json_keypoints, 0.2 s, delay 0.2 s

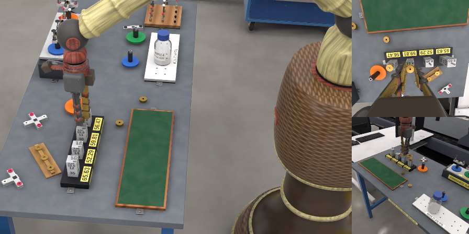R 787 130 110, 0 -1 -100, 7 100 -1, 21. Camera 529 1379 1231, -1 -75 -66, -100 -3 4
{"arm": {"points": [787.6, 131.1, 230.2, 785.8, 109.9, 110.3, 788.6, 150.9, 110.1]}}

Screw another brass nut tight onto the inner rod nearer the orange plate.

{"arm": {"points": [787.8, 131.3, 217.0, 786.4, 114.6, 97.1, 788.5, 146.3, 96.9]}}
